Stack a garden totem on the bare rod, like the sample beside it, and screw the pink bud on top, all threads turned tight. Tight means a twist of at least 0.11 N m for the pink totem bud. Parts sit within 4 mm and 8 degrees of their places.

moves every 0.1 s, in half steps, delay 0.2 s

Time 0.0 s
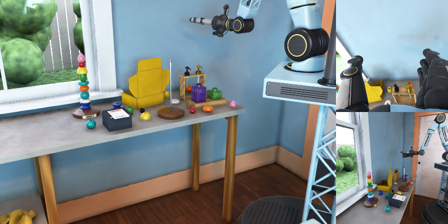C520 R551552742441507581578531554152t500408676i530590678m500590678r470590678e619441649

hold
Ri500503499r500503499
Ri500513494r500513494
Ri500520490r500520490
Ri500527483r500527483
Ri500521485r500521485
Ri500513489r500513489
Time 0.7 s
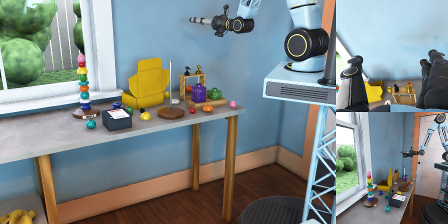C520 R551552742441507581578531554152t500407676i530610668m500590678r470610668e619441649

Ri500507494r500507494
hold
Rt500496498i500499501m500498500r500499501
Rt500493495i500489509m500500499r500489509
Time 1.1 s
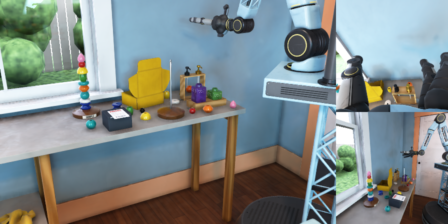C520 R551552742441507581578531554152t500407676i530624657m500590678r470624657e619441649

Rt500497498m500492502
Rt500501500i500489508m500491503r500489508
Rt500505502i500489508m500490503r500489508
Ri500488507m500493502r500488507
Rt500504502i500488507m500495501r500488507
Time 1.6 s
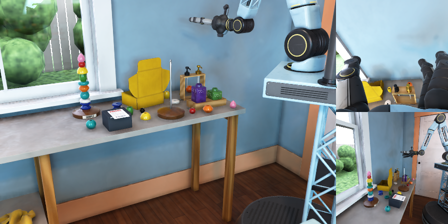C520 R551552742441507581578531554152t500405674i530611668m500581681r470611668e619441649

Rt500504501i500488506m500496500r500488506
Ri500488506m500497500r500488506
Ri500488505m500497500r500488505
Rt500502501i500487505m500496500r500487505
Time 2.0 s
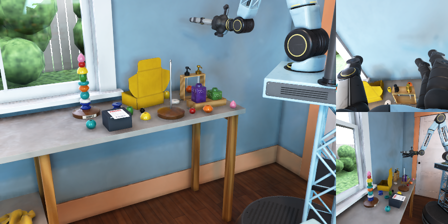C520 R551552742441507581578531554142t500410676i530597675m500575681r470597675e619441649

Ri500488504r500488504
Rt500503501i500489503m500496500r500489503
Ri500492502m500496500r500492502
R494500497t500503501i500493501m500496500r500493501
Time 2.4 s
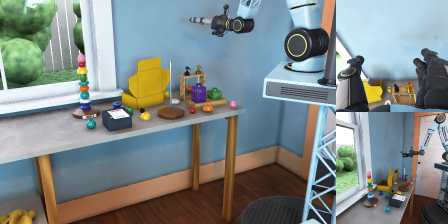C520 R551552742441507581578531554136t500411676i530582681m500571681r470582681e619441649

R475504487t500503501i500494501m500496500r500494501
R453508475t500503500i500495501m500496499r500495501
R424514461499502496500t500503500i500495500r500495500
R405516452496504493500t500504500i500496500m500497499r500496500
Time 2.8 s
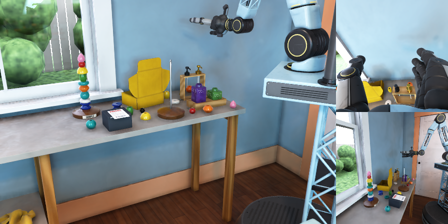C520 R548552741441507581578531554128t500415677i530574683m500566681r470574683e617441649

R392520447493506490500t500505501i500496500m500496500r500496500
R392524447492506488500t500506501i500496500m500495500r500496500
R395528447492506485500t500506500i500496500m500496499r500496500
R396530446492506485500t500505500i500496500m500497499r500496500
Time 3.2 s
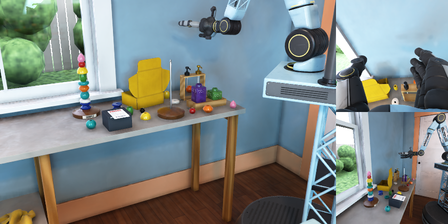C520 R529556732444513582581528551119t500419678i530568683m500562680r470568683e607443647

R397532443491506484500t500505500i500496500m500497499r500496500
R398534441491508484500t500506500i500496499m500496499r500496499
R399532440488508484500t500506500i500497499m500496499r500497499
R401534436488508484500t500507500i500496499m500497499r500496499
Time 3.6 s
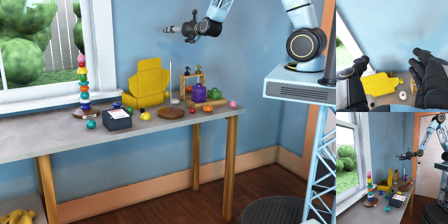C520 R506564719451524584587521545106t500427678i530562682m500556679r470562682e595447644

R404532436488508484500t500507500i500496499m500498499r500496499
R403536434487510482500t500507500i500495499r500495499
R404536436487510482500t500507499i500495499r500495499
R404538436487508482500t500507499i500495499r500495499
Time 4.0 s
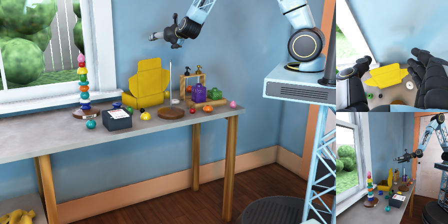C520 R487571707460536584592514537095t500434678i530557681m500553678r470557681e582453641

R405540437487508482500t500507498i500495499r500495499
R404542442487510482500t500506498i500496499r500496499
R404548444484510482500i500496499r500496499
R403552450485508484500i500496499r500496499
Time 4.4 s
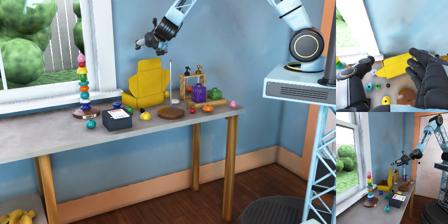C520 R470578695470547583595506531087t500442677i530552680m500553678r470552680e567462639

R404556457485508484500t500501500i500496499r500496499
R405562464485508484500
R408570476487508485500
R414576489486508488500
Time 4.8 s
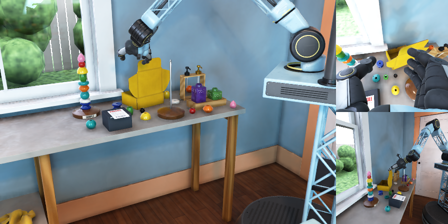C520 R448591685484560579597496523084t500445676i530547679m500553678r470547679e551479640

R422580501486506488500
R429580514488506490500e437610508
R438582527489506491500e444612507
R444584537489504491500
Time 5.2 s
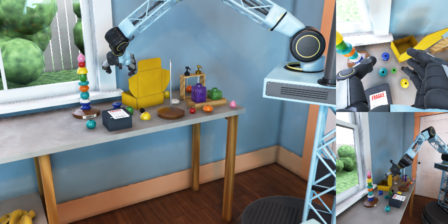C520 R434605683494567574598489518084t500445676i530547679m500553678r470547679e536502642

R454588550489504491500
R462588562490504492500
R471588569492504494500e471622513
R480586573492504494500e478624509
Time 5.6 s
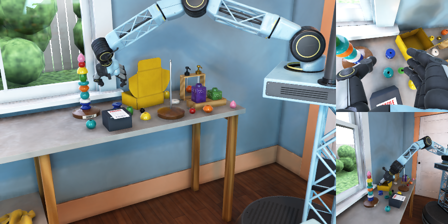C520 R423624692503574567597482515084t500445676i530547679m500553678r470547679e527527645

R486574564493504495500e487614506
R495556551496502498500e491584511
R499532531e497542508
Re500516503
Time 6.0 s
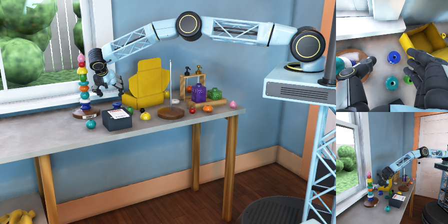C520 R420640705509577563597479512084t500445676i530547679m500553678r470547679e523550647

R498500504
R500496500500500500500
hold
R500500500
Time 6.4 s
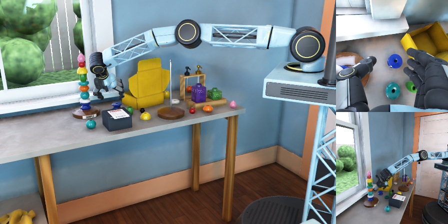C520 R420641706508577563597480513084t500445676i530547679m500553678r470547679e523552647

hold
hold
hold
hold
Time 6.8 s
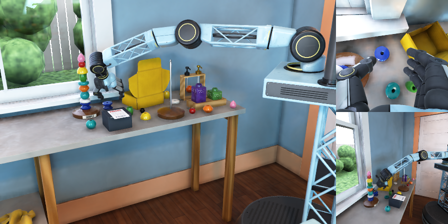C520 R420641706508577563597479513084t500445676i530547679m500553678r470547679e523553647

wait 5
R500498503
R497490511498498504500
R492482521495496510500
R486476532491492517500
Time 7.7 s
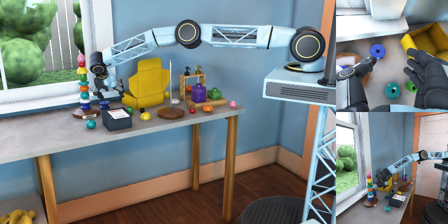C520 R419641707507577563597480513084t500445676i530547679m500553678r470547679e523552648

R483482537486488523500
R477496537485488525500
R476508533485488525500
R473520521489490518500
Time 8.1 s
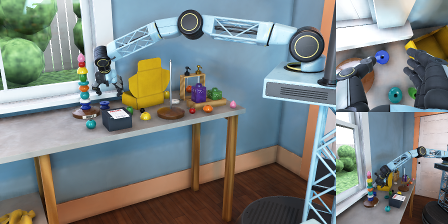C520 R416637714493582557598495520084t500445676i530547679m500553678r470547679e528540657

R480518513494494511500
R487512504
hold
hold
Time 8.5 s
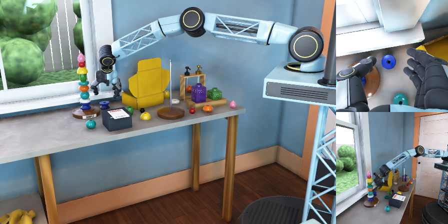C520 R411641717483584552597504525084t500445676i530547679m500553678r470547679e529542662

hold
hold
Rt500508500m500492500r500512500
hold
Rr500512500
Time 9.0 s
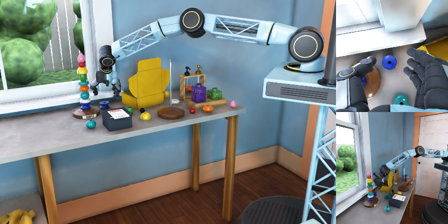C520 R411641717483584552597504525081t500446676i530547679m500551678r470549679e529542662

Rr500513499
Rr500513499
Rr500513498
Rr500513498
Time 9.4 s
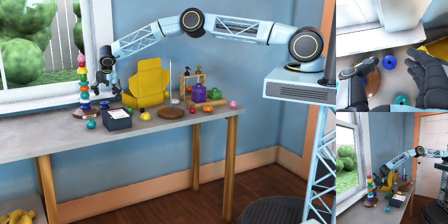C520 R411641717483584552597504525069t500452676i530547679m500545678r470564678e529542662

Rr500512497
Rr500512497
Rr500512496
Rr500511497
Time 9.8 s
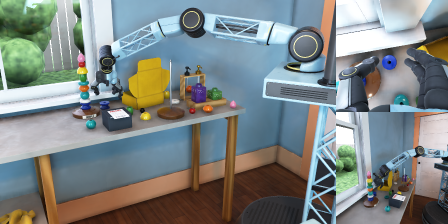C520 R411641717483584552597504525069t500453676i530547679m500545678r470581675e529542662

Rr500508498
Rr500506498
R500510500r500504499
R496526498r500504499
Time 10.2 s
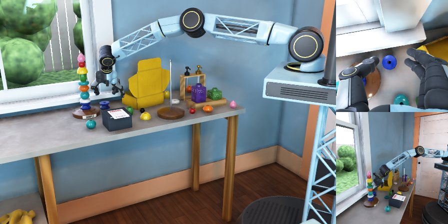C520 R411641717483584552597504525069t500453676i530547679m500545678r470592672e529542662

R494542497
R492552497r500503499
R492550497r500503499
R493546498
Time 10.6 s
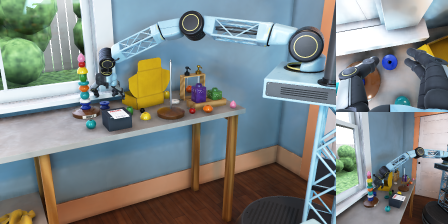C520 R410648716483584552597504525069t500453676i530547679m500545678r470596671e528549661

R494538500r500502500
R497530500r500502500
R499524499r500502499
Rr500503499
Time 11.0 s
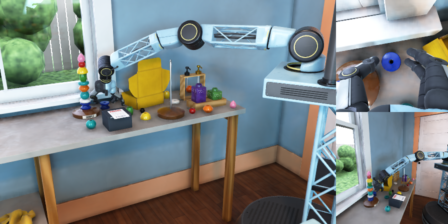C520 R409656716483584552597504525069t500453676i530547679m500545678r470599670e527558659

hold
hold
Rr500501500
Rt500510500m500494500
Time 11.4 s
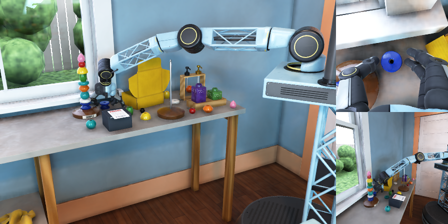C520 R409657716484584552597504525069t500453676i530547679m500545678r470603669e527559658

Rt500505502m500497501
Rt500506501m500497501
Rt500507501m500496501
Rt500508501m500495501r500500501
Rt500508500m500495500
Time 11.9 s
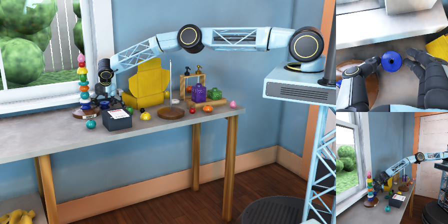C520 R409657716484584552597504525059t500459677i530547679m500541679r470604669e527559658

Rt500508500m500494500r500501500
Rt500508500m500494500r500503498
Rr500506497
Rr500507496
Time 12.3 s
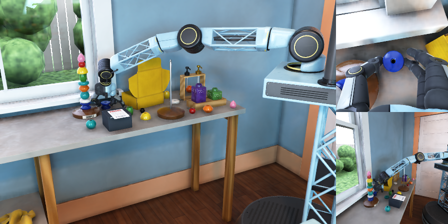C520 R409658716484584552597504525047t500467678i530547679m500537680r470605669e527559658

Rt500504500r500506496
Rr500504497
Rt500503500m501494499r500502499
hold
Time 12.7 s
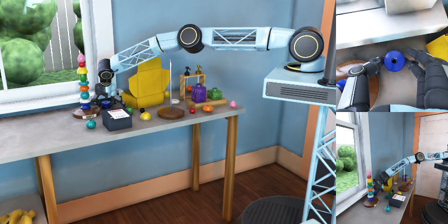C520 R409658716483584552597504525045t500469678i530547679m500537680r470612665e527559658

hold
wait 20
R503476500
R506448503
R508412509e509418513
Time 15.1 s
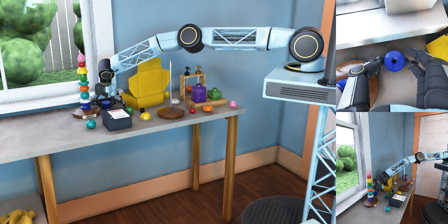C520 R409656716483584552597504525046t500469679i530547679m500537680r470613664e527558659

R512394513497502500500e513410515
R515384516497504500500
R516382518500504500500
R516382518500504500500
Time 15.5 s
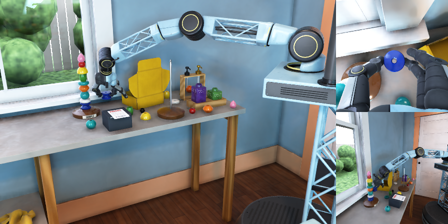C520 R411637718483584552597505524046t500469679i530547679m500537680r470613664e529540662

R516382521499504499500
R520382522499506499500
R523386520
R530386516500506500500
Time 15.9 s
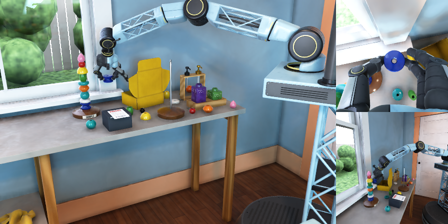C520 R415611722485584552598505521046t500469679i530547679m500537680r470613664e534525665

R538388512500506500500e532418503
R549392504500506500500e540406499
R560400494500506497500
R576412480499506499500
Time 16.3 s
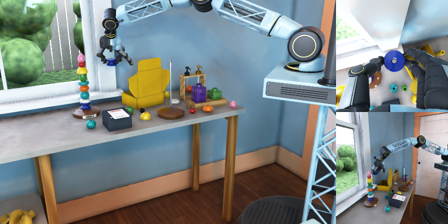C520 R421592724486584553598505518046t500469679i530547679m500537680r470613664e542508666

R585430466499506499500
R593450451499506499500
R595466441499506499500
R597480434499506499500
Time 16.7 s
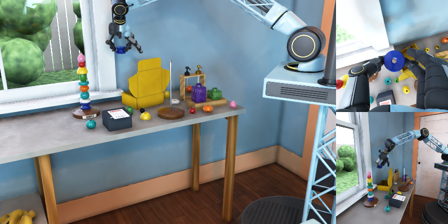C520 R438577718488584554599505514046t500469679i530547679m500537680r470613664e555485665

R597488431499506499500
R594494425499506499500e556428457
R594500425500506497500
R593502424497506497500
